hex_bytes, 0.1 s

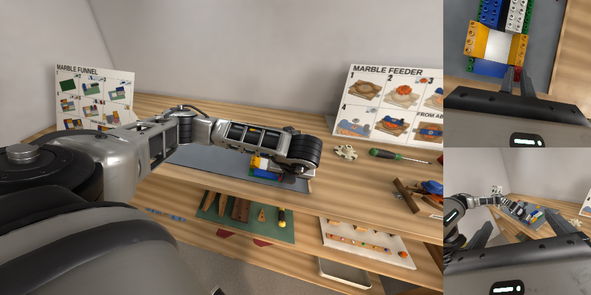R 380 104 15, -60 9 79, 80 -1 60, 110. L 194 401 348, 14 87 48, 96 0 -27, 15. Base. Head 43 40. Camera 1238, 0 64 77, 100 0 0

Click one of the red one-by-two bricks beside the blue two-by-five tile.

80080080080080080000080E8077EB800800800EE6800800800800800
